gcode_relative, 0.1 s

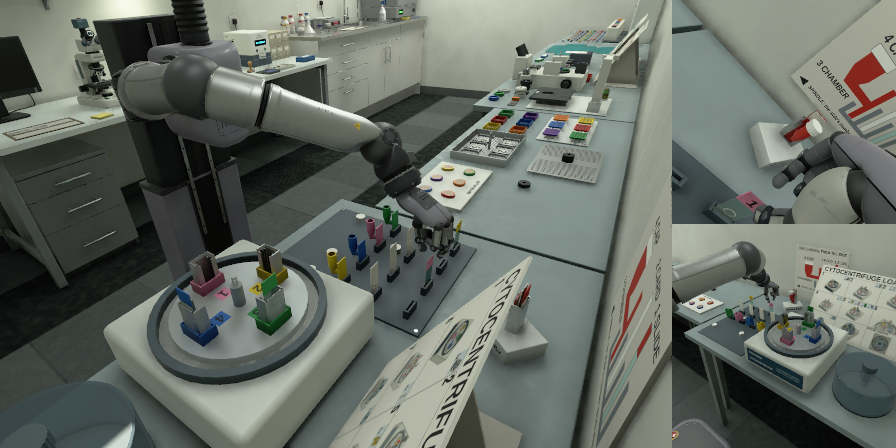R 652 -45 95, 3 0 -100, 99 -12 3, 10, tips 12 23 104, 13 55 105, 6 36 62, -8 34 55. Base. Camera 854 -571 489, -52 67 -52, 81 59 -5

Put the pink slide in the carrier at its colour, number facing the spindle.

G91 G1 X0.0 Y0.1 Z-1.9 A-0.2 B0.0 C0.0 S9.1
M100 (thumb) 0.0 1.5 0.0
M100 (index) 0.0 -2.9 0.0
